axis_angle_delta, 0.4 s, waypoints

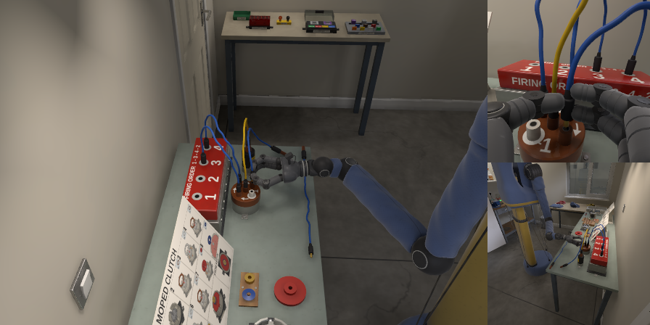R 184 -913 143, 61 -79 -8, -79 -61 2, 6, tips 0 -16 160, 15 11 161, -15 14 162. Base. Camera 1105 -270 1193, -60 -44 -66, -59 81 -1

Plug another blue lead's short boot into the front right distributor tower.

position: 0.0 0.0 -0.8; rotation: 0.29 0.96 -0.03 0.4; gripper: 0.0; thumb: 0.0 2.4 -1.7; index: 0.0 -2.1 -1.3; middle: 0.0 -2.1 -1.3
base: 0.0 0.0 0.0
